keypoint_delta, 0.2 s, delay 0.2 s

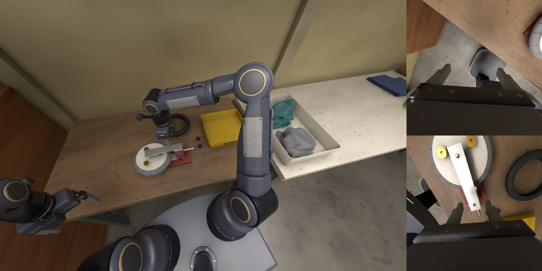R -162 529 371, 0 100 0, -3 0 100, 52. L -418 517 57, 0 100 0, 73 0 68, 110. Base. Camera 1508, 0 80 59, 100 0 0

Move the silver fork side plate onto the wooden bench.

R461531482515500502485500497 L499500500501500499501501499 B500500500
